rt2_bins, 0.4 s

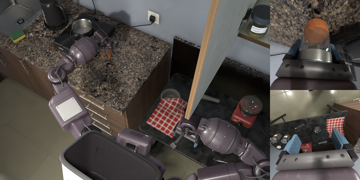R 428 -164 1167, 0 0 -100, 0 100 0, 94. L 768 564 1025, 29 18 -94, -54 84 0, 75. Camera -91 -282 2383, 43 32 -85, 54 -84 -5

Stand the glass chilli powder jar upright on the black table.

0 128 128 128 128 128 128 0 152 57 126 129 128 101 78
